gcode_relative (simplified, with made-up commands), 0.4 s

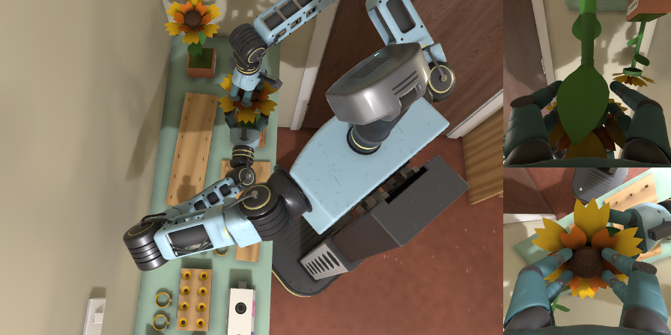R 377 36 277, 0 0 -100, -38 93 0, 40, tips 19 -28 130, 19 28 131, -19 30 130, -19 -30 131. L 370 43 216, 72 -70 0, 70 72 0, 62, tips 19 39 131, 19 -39 131, -19 -40 131, -19 40 131. Base. Camera -39 364 1284, 23 -19 -95, -63 -78 0

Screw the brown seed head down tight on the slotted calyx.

T1 G91 G1 X0.2 Y-0.3 Z5.7 A0.0 B0.0 C3.7 S42.2
T1 M100 (index) 0.0 1.8 0.1
T1 M100 (ring) 0.0 1.4 -0.5
T2 G91 G1 X0.0 Y0.0 Z0.0 A0.0 B0.0 C0.0 S62.2
